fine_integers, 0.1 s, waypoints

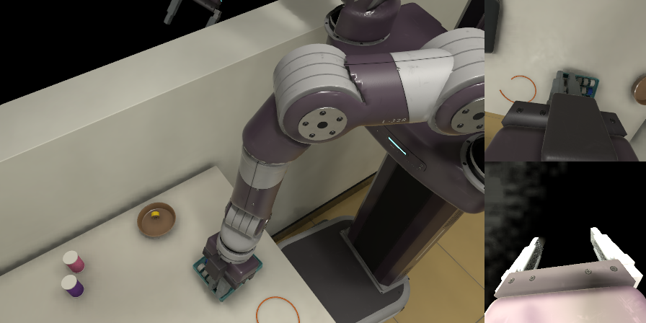R 306 -543 212, 64 23 -73, 62 -71 32, 94. L 482 73 65, 32 10 -94, 28 -96 -1, 11. Camera 563 338 856, -26 -54 -80, -90 43 1
30557,-54334,21237,26293,11659,11265,9400,48189,7307,6506,-30131,-4251,-5147,1093

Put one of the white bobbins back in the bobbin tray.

30508,-54328,21287,26291,11659,11288,9400,48333,6962,5988,-30180,-4111,-5324,816
